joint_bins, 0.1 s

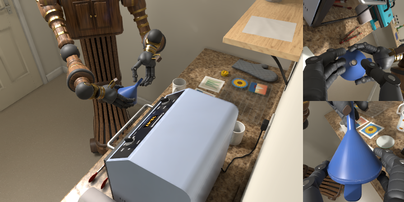R joints 49 -15 46 47 -105 11, 608 101 205, -35 76 -55, 94 28 -20, 104, tips 0 -60 146, 23 50 147, 0 62 146, -23 43 148. L joints 15 13 120 -141 87 -55, 601 175 276, 62 -47 -63, 6 -77 64, 31, tips 0 25 144, 23 -24 146, 0 -24 146, -23 -24 146. Torso joints 931. Camera 1566 33 1000, -74 15 -66, 21 98 -2

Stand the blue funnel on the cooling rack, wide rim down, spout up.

128 128 128 128 128 128 181 128 128 128 128 128 128 128 128 128 128 128 128 128 128 128 128 128 128 64 128 130 129 128 127 129 128 126 129 128 127 129 128
